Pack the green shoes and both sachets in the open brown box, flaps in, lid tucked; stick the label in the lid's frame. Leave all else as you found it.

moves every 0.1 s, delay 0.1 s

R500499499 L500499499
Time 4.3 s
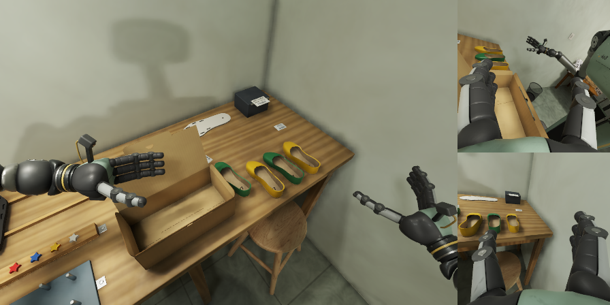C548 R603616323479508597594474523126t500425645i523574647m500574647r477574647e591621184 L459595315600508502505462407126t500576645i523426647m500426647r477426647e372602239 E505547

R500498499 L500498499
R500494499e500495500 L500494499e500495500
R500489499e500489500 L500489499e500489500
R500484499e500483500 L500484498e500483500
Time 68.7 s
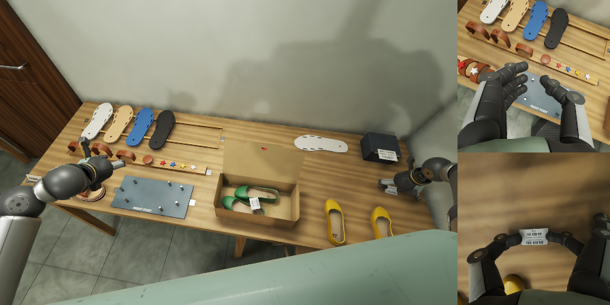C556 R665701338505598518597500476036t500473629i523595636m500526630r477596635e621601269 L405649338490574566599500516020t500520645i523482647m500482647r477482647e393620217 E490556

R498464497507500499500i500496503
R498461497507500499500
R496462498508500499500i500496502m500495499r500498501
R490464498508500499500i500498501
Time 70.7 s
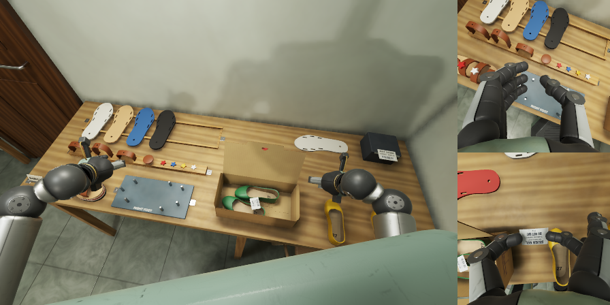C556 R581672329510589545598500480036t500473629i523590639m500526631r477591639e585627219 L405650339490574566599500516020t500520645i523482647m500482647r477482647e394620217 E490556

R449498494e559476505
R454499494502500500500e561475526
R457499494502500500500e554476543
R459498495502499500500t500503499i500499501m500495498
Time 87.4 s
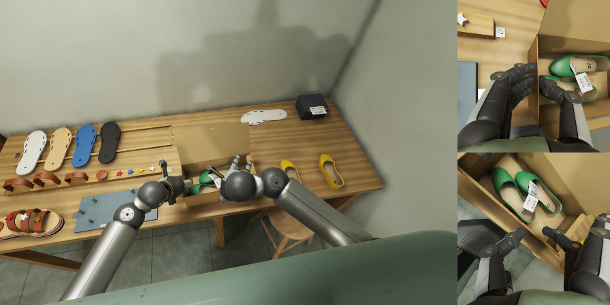C556 R498668325487589543545466583029t500476645i523599632m500522647r477602630e581629262 L457685338513582556597477510000t500513643i523496645m500496645r477495645e418631222 E490556

R487501491500491496500e485503503
R493500495500495497500e490502500
hold
R500500498
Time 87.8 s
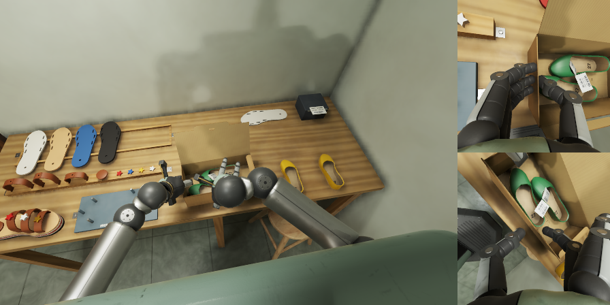C556 R494668322487590542534464587029t500476645i523599632m500522647r477602630e577630263 L457685338513582556597477510000t500513643i523496645m500496645r477495645e417631221 E490556

R500499499
hold
Lr500507497
Re506499499
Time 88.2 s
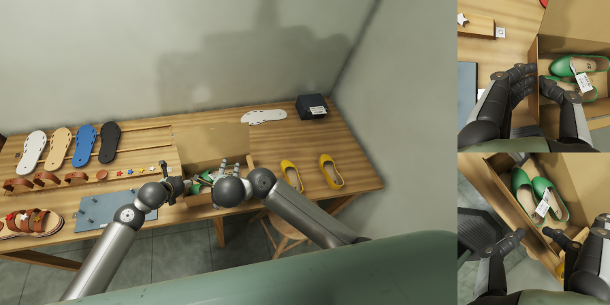C556 R493668322487590542534464587029t500476645i523599632m500522647r477602630e576630262 L457685338513582556597477510000t500513643i523496645m500496645r477495645e417631222 E490556

hold
Re511498499
hold
R501500500e510498500
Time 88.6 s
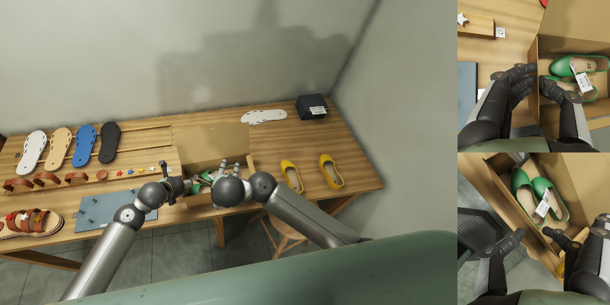C556 R493668322487590542534465587029t500476645i523599632m500522647r477602630e580630261 L457685338513582556597477510000t500513643i523496645m500496645r477495645e417631222 E490556

Re509497502
R501500499501500500500 Lt500489496i500506497r500506498
hold
R501499500
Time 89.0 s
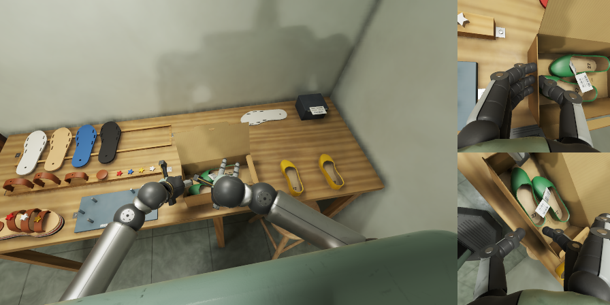C556 R493668322487590542534464587029t500476645i523599632m500522647r477602630e583628263 L457685338513582556597477510000t500513644i523496645m500496645r477495645e417631222 E490556

Re504499501
R501501501500499500500
R502507505500498499500
R501509510501497499500
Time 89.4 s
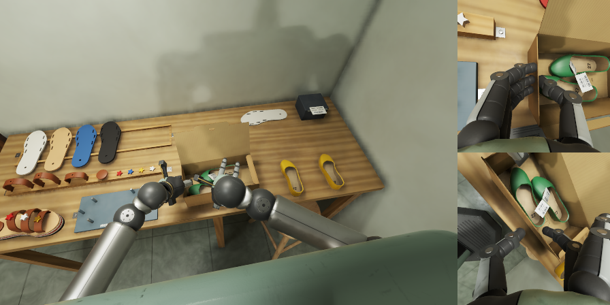C556 R494669323487590541533465588029t500476645i523599632m500522647r477602630e583629262 L457685338513582556597477510000t500513644i523497645m500496645r477495646e417631222 E490556

R499506513501497500500
R498502514500498500500
R497501514
R497501514501499499500
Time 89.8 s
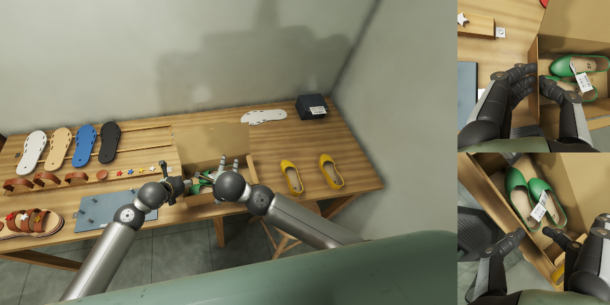C556 R493672328486590541530464589029t500476645i523599632m500522647r477602630e579630260 L457685338513582556597477510000t500513644i523497645m500496645r477495646e417631222 E490556

R497503514501498499500
R497506513e490502501
R498508509501498499500e493502500
R499509506501498499500t500502501e497500503
